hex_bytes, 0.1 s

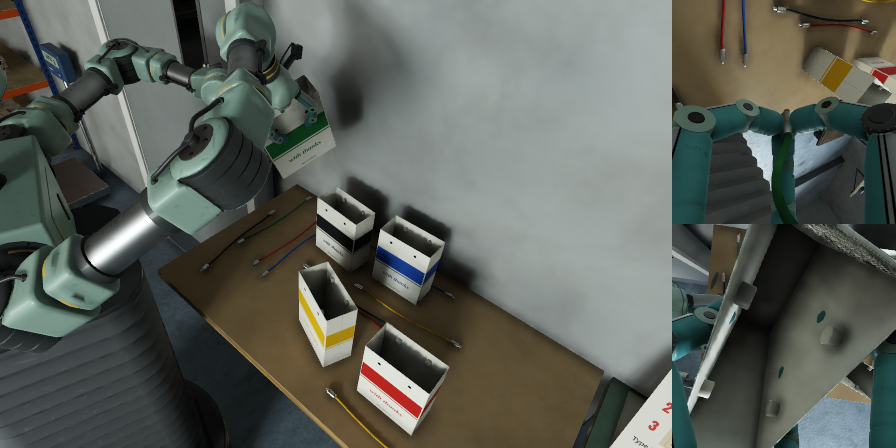R -69 462 803, 26 89 39, 49 22 -84, 65, tips 0 -50 146, 32 19 146, -28 21 145. L -167 677 881, 37 84 -40, 93 -37 7, 6, tips 0 14 132, 8 -5 132, -9 -6 132. Base. Camera 1801, 4 68 73, 100 -6 0

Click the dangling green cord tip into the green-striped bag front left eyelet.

7FF7FA800800800800A5D80080080080080080080080080080B86570C7737A3987FFF8007E67E67E680D7DA81A81A7DA800800800
